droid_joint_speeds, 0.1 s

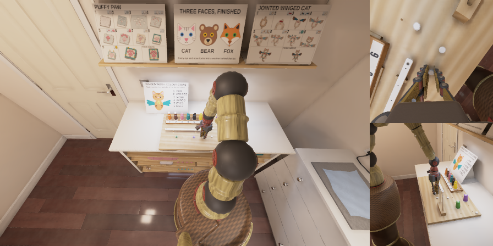R joints 33 15 44 97 0 24 57, 433 -263 914, -1 1 -100, -100 2 1, 16. Torso joints 328. Base. Camera 42 150 1812, 52 -30 -80, -50 -87 0

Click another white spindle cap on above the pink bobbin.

[0.01, -0.02, -0.01, 0.01, 0.00, 0.02, 0.00, 1.00, 0.000, 0.000, 0.000, 0.00]
